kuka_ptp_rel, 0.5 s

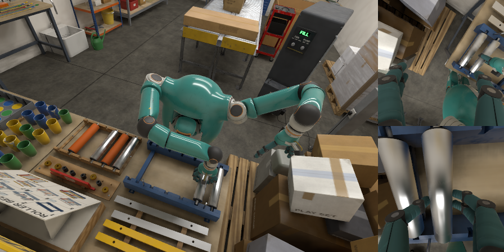R joints 110 6 -80 80 -85 84 6, 345 179 86, 1 -1 -100, 0 -100 1, 39, tips 0 -28 145, 12 28 146, -12 28 146. L joints 63 133 -28 117 -47 99 -43, 253 418 337, 0 0 -100, 45 -89 0, 126, tips 0 75 145, 12 -74 147, -12 -74 147. Torso joints 467. Base. Camera 789 137 930, -67 -12 -73, -31 94 12

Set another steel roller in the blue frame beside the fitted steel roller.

R: PTP_REL {A1 -1.03, A2 -0.47, A3 -1.00, A4 -0.23, A5 -0.91, A6 -0.98, A7 -0.02}
R: GRIP(24.6)
